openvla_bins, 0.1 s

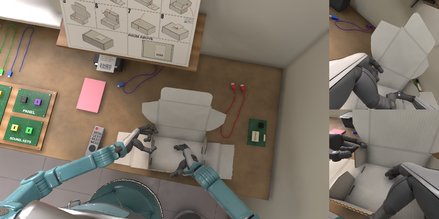R 41 218 1226, -62 33 71, 18 -82 54, 96, tips 15 -17 120, 22 110 122, 4 111 123. L -33 125 1190, 98 18 13, -7 80 -60, 39, tips 15 -10 115, 16 -84 115, 6 -44 74. Base. Camera 1286, 0 -22 -98

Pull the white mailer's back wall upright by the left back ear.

128 128 128 128 128 128 255 128 128 128 128 128 128 128 128 128 126 135 129 138 129 130 99 128 128 128 127 127 128 128 128 128 128 128 128
